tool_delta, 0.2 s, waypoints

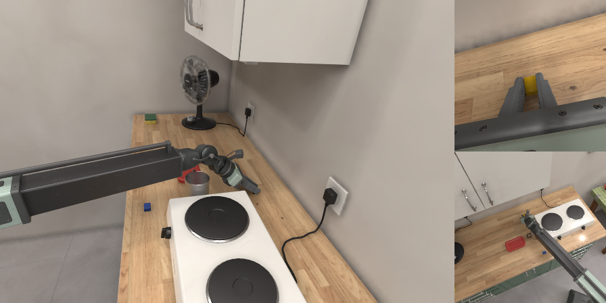R 154 589 807, 76 63 18, 24 -1 -97, 21. Camera 610, 4 48 88, 100 -8 0

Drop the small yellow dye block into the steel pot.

R500500500500500500494
